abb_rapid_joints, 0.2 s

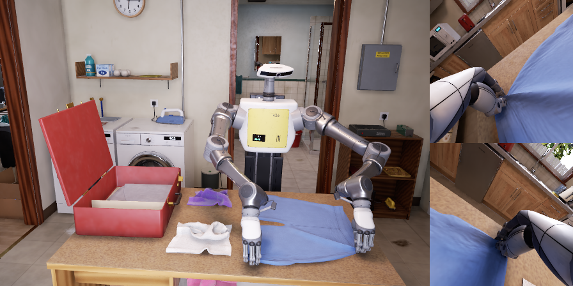R joints 75 20 -87 48 55 -46 62, 870 -74 16, 1 1 -100, 100 0 1, 0, tips 19 50 132, 26 62 136, 7 61 135, -12 55 131. L joints 50 55 -62 90 41 -54 56, 752 318 17, 0 0 -100, -100 0 0, 0, tips 19 -51 130, 22 -65 136, 6 -61 135, -11 -57 132. Torso joints 688. Base. Camera 1921 -124 729, -96 -9 -27, -9 100 1
T_ROB_R: MoveAbsJ [75.4,19.9,-86.5,48.2,55.0,-46.1,62.1], vmax, fine, tool0;
T_ROB_R: g_MoveTo 0.0;
T_ROB_R: Set_thumb [18.7,49.9,131.7];
T_ROB_R: Set_index [26.4,61.8,136.0];
T_ROB_R: Set_middle [7.2,61.0,135.3];
T_ROB_R: Set_ring [-11.6,54.7,131.5];
T_ROB_L: MoveAbsJ [50.4,54.9,-62.2,90.0,41.5,-54.1,55.8], vmax, fine, tool0;
T_ROB_L: g_MoveTo 0.0;
T_ROB_L: Set_thumb [19.0,-51.2,130.4];
T_ROB_L: Set_index [21.8,-65.5,135.8];
T_ROB_L: Set_middle [6.0,-60.8,135.1];
T_ROB_L: Set_ring [-11.2,-57.0,131.8];
Set_torso [687.9];
Set_base [0.0,0.0,0.0];

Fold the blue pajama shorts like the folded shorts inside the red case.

T_ROB_R: MoveAbsJ [75.6,21.0,-86.3,50.3,54.6,-47.4,62.9], vmax, fine, tool0;
T_ROB_R: Set_thumb [22.6,82.5,112.2];
T_ROB_R: Set_index [20.5,36.5,123.8];
T_ROB_R: Set_middle [6.1,47.9,128.8];
T_ROB_L: MoveAbsJ [50.5,55.3,-62.1,90.5,41.7,-54.8,55.9], vmax, fine, tool0;
T_ROB_L: Set_thumb [22.0,-81.2,112.4];
T_ROB_L: Set_index [21.6,-39.2,124.2];
T_ROB_L: Set_middle [5.8,-48.7,128.8];
T_ROB_L: Set_ring [-11.2,-57.1,131.7];
Set_base [0.0,-0.1,0.0];
